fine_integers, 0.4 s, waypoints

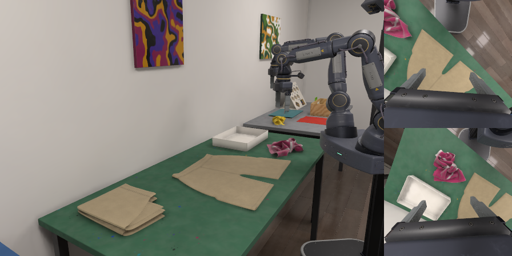R 342 -418 1204, 0 0 -100, 0 100 0, 110. L 445 -16 1160, 0 0 -100, 0 100 0, 110. Base. Camera 971 1369 1416, -6 -97 -24, -100 7 -2
34160,-41810,120354,3,-31396,-47,11000,44542,-1574,115957,1,-31399,-37,11000,0,0,0

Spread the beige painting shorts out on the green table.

34110,-41697,120407,-2,-31407,-20,11000,44486,-1466,115977,-2,-31407,-13,11000,47,-8824,840
